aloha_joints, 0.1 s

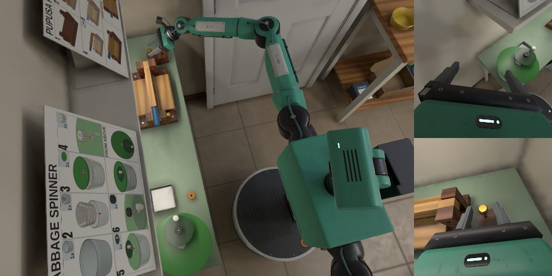R joints 74 97 -86 70 -38 32 -56, 534 -839 103, 85 -1 -53, -2 -100 0, 50. L joints 67 53 -27 119 -100 88 3, 577 251 325, 63 -44 -64, -70 -69 -21, 110. Torso joints 576. Base. Camera 449 59 1190, -6 -34 -94, -97 23 -2
[1.165, 0.928, -0.467, 2.076, -1.753, 1.534, 0.049, 1.00, 1.286, 1.695, -1.509, 1.223, -0.662, 0.563, -0.973, 0.45, 0.576, 0.000, 0.000, 0.000]

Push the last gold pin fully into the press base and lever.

[1.165, 0.928, -0.467, 2.076, -1.753, 1.534, 0.049, 1.00, 1.285, 1.687, -1.510, 1.216, -0.660, 0.560, -0.976, 0.45, 0.576, 0.000, 0.000, 0.000]
